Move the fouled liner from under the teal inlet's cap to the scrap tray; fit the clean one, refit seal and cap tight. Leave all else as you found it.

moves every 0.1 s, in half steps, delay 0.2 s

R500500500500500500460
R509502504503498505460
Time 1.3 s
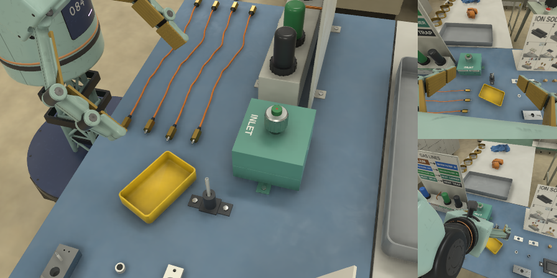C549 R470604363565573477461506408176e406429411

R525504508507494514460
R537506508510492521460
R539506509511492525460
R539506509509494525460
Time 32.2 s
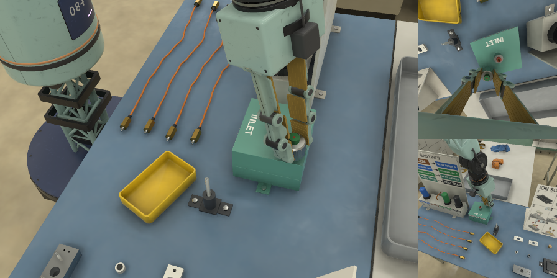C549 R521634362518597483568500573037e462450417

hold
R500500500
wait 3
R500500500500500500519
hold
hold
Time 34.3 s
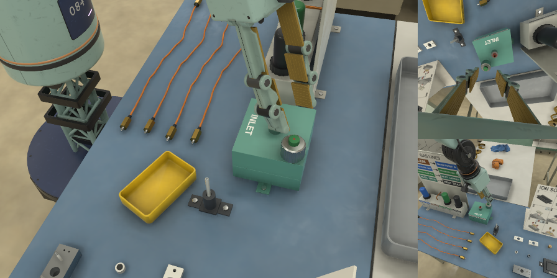C549 R519618366528592474567500574056e453437428

R491518529484498482500
R492526519492498490500
R496532509
R498522502
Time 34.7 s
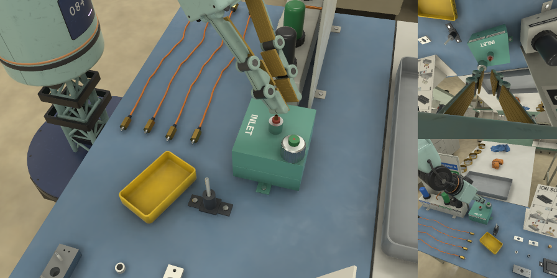C549 R517620373543581461566500575022e455439428

hold
hold
hold
R500510500
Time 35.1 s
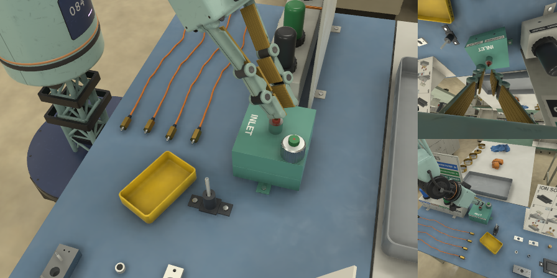C549 R516624374546579460566500575020e458442425

R500518502
R500524502
R500522502
R500518500
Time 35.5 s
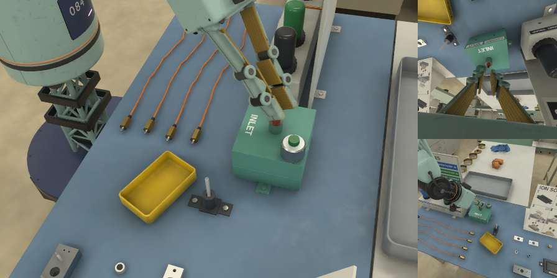C549 R516626375546580460566500575020e459443424

R500512500
R500506500
R500502500
R500502500500500500490
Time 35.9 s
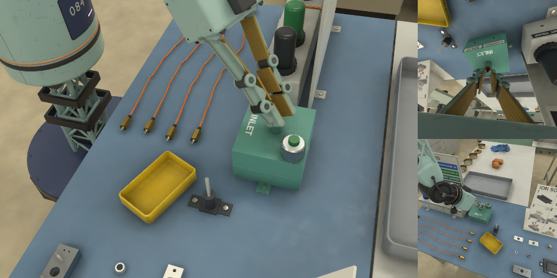C549 R516630375546579460566500575020e462447422

hold
hold
R500502500500500500497
hold
R500502500500500500497
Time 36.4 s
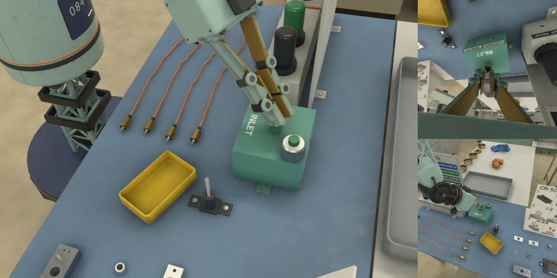C549 R516630375546579460566500575012e462447422

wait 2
R500492500
R500484500
R500474500
R498472498
R487476493500502500500
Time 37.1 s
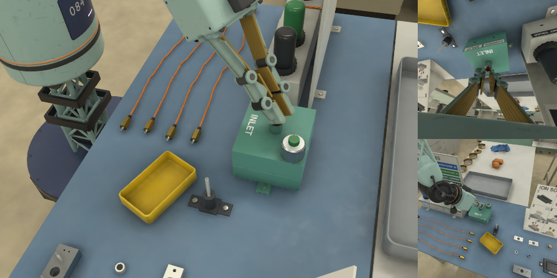C549 R516629375546579460566500575012e461445423

R474484486502504500500
R457498474500508500500
R444510469500512500500
R453530473500510500500
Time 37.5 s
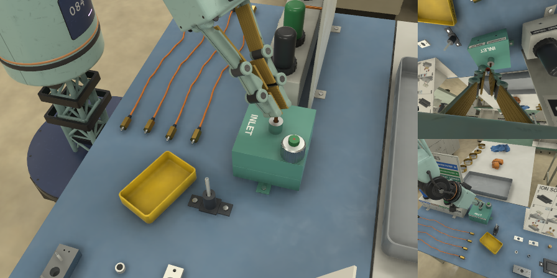C549 R514624374545579460567500575012e456441425

R473542484
R489546493
R496538499
R500526502
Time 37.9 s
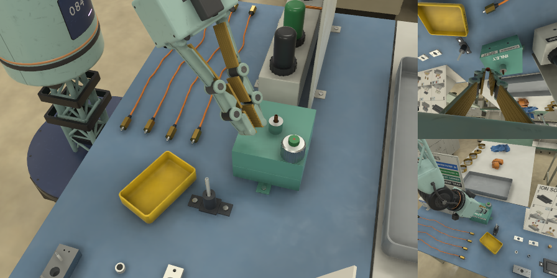C549 R504628368543579457571499570012e454445417

R500518500
R500510502
hold
hold
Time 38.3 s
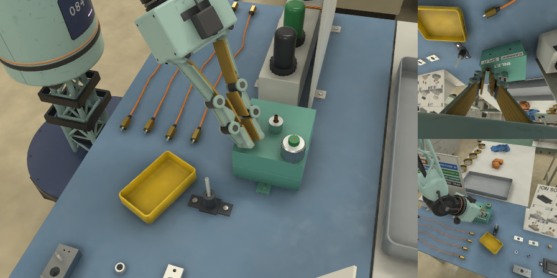C549 R503636368543579457571500570012e458451413

R500502500500500500508
hold
hold
hold
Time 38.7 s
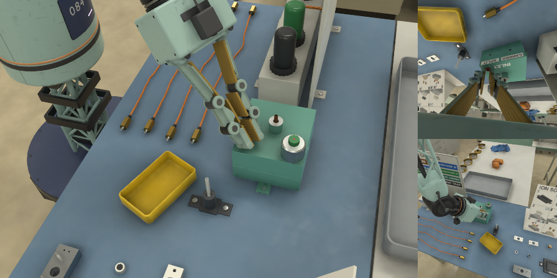C549 R503636368543579456571500570012e459451413

R500498498
R500480498
R504458501
R520444513500498502500
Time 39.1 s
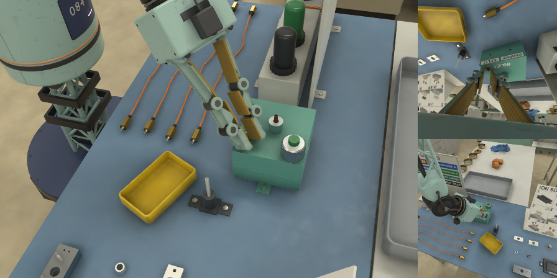C549 R503635368543579457571500570020e459451413

R540446521500494502500
R553468528502490500500
R553494528502490500500
R539514519500494500500
